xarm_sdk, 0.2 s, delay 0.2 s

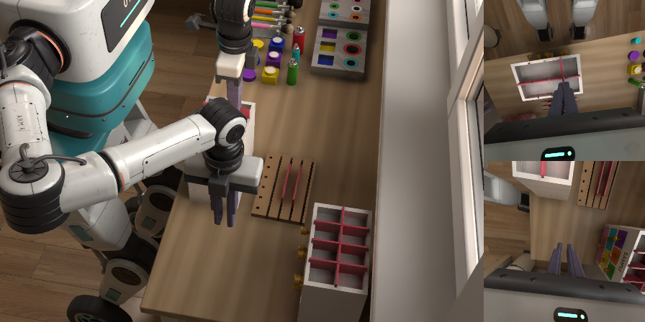R 417 -250 157, 0 0 -100, 100 8 0, 13. L 354 9 189, 0 0 -100, -9 100 0, 3. Base. Camera 638 -865 1090, -19 62 -76, 95 30 0
right.set_servo_cartesian([416.8, -250.1, 156.8, -179.9, 0.1, 94.4])
right.set_gripper_position(85)
left.set_servo_cartesian([353.9, 8.7, 188.6, -179.9, -0.1, -175.1])
left.set_gripper_position(21)
base.move(0.0, 0.0, 0.0)

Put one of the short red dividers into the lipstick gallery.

right.set_servo_cartesian([416.8, -250.2, 156.9, -179.9, 0.1, 94.4])
left.set_servo_cartesian([351.6, 9.3, 187.2, -179.8, 0.0, -175.0])
left.set_gripper_position(0)
base.move(-0.1, 0.0, 0.0)
